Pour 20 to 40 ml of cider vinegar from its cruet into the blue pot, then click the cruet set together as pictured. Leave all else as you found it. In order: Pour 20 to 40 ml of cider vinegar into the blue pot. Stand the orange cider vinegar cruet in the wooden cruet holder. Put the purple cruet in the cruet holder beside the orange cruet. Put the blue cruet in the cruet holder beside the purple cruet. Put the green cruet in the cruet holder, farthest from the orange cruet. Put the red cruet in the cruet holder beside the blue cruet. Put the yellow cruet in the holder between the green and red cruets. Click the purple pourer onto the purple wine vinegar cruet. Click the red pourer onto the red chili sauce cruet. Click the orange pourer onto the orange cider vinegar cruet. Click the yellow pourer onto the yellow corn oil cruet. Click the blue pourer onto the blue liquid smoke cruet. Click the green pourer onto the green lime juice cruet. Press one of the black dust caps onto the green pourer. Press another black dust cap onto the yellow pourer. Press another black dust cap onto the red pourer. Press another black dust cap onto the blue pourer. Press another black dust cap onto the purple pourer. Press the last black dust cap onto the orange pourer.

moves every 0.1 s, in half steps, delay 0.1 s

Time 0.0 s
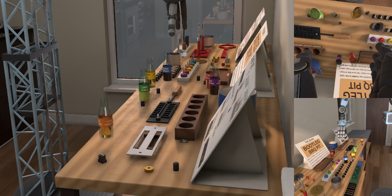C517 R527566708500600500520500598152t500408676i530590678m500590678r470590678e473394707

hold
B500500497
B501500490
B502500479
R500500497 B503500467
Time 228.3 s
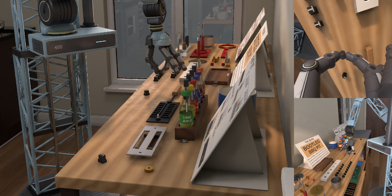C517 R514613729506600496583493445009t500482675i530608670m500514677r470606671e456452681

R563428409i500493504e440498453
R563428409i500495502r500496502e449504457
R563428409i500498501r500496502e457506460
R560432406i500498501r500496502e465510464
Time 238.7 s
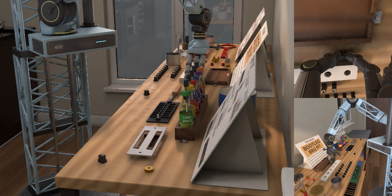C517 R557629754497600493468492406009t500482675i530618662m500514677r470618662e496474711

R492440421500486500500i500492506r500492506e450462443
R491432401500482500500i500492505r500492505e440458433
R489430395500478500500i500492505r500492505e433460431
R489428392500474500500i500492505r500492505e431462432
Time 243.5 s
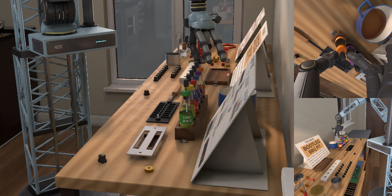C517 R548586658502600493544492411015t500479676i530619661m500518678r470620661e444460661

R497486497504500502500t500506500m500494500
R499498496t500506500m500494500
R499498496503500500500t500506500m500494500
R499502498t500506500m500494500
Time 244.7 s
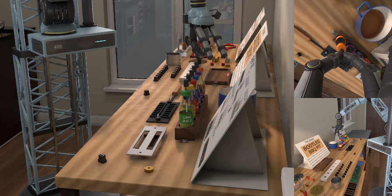C517 R547584657503600495544494410000t500491674i530613666m500508677r470614666e443462659

R500538497i500492505r500492505
R500536497m500444453r500494504
R500522497t500527483i500502499m500456468r500502499
R499504498t500511495i500513491m500480490r500512491
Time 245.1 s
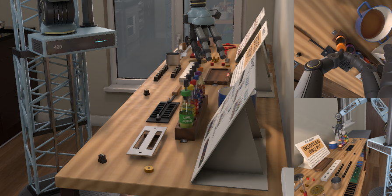C517 R547584657503600495544494410000t500491674i530605671m500508677r470606671e443462659

R493480501t500494501i500515489m500504500r500517487
R483452504t500489502i500513490m500511501r500513490e472472513
R456424510t500486501i500510492m500514501r500510492e448452525
R435416515t500485501m500515501e428440536
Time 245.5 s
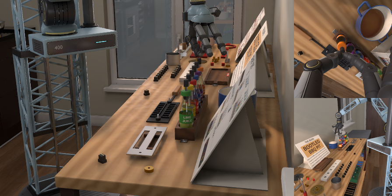C517 R545578657502600495544495410005t500485675i530620661m500513678r470621660e437456662

R424422518t500486500m500513500e424438543
R430434519t500487500m500512500
R448458512t500487500m500512500
R465478508t500488500m500512500
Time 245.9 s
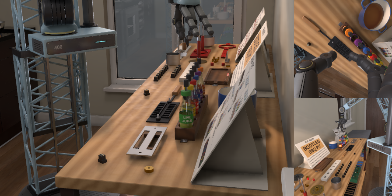C517 R531563661503600495544494410037t500469676i530625657m500529678r470625657e423445671

R483492504t500488500m500512500
Rt500489500m500511500
hold
hold
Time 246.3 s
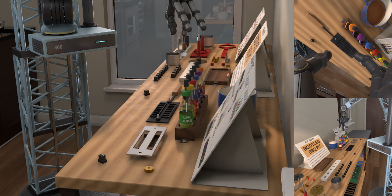C517 R528561662503600495544494410063t500456676i530625657m500543678r470625657e421444672

hold
hold
hold
hold
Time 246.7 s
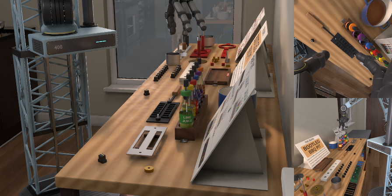C517 R528561662502600495544495410069t500453676i530625657m500545678r470625657e421444672

hold
hold
hold
hold
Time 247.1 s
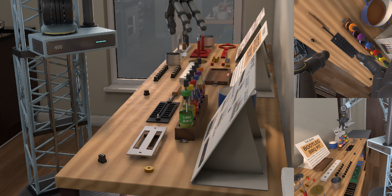C517 R528561662502600495544495410069t500453676i530625657m500545678r470625657e421444672

hold
hold
hold
hold
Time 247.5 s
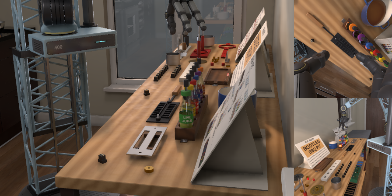C517 R528561662502600495544495410069t500453676i530625657m500545678r470625657e421444672

hold
hold
hold
hold
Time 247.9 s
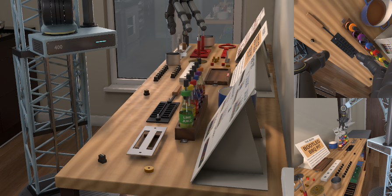C517 R528561662502600495544495410069t500453676i530625657m500545678r470625657e421444672

done
